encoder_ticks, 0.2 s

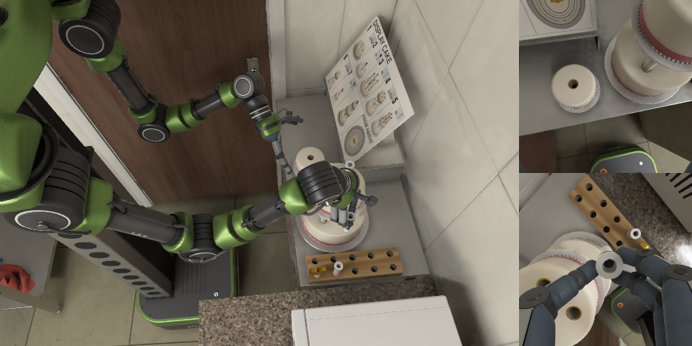R joints -3 26 106 20 -93 133, 652 -177 295, 22 -17 -96, -61 -79 0, 12, tips 0 -14 144, 12 19 147, -12 11 145. L joints -3 -1 121 47 -90 76, 549 95 230, 62 -17 -77, -26 -97 0, 126, tips 0 93 133, 12 -92 135, -12 -92 134. Torso joints 755. Base. Camera 462 -544 1164, -3 51 -86, 99 -7 -8
2012,2339,3250,2278,992,3562,12,0,-14,144,12,19,147,-12,11,145,2010,2038,3429,2582,1029,2918,126,0,93,133,12,-92,135,-12,-92,134,755,0,0,2048

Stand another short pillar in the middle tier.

1994,2425,3217,2356,907,3502,0,0,5,135,12,-1,139,-12,2,141,2010,2037,3430,2582,1029,2918,126,0,93,133,12,-93,134,-12,-92,134,755,0,0,2048
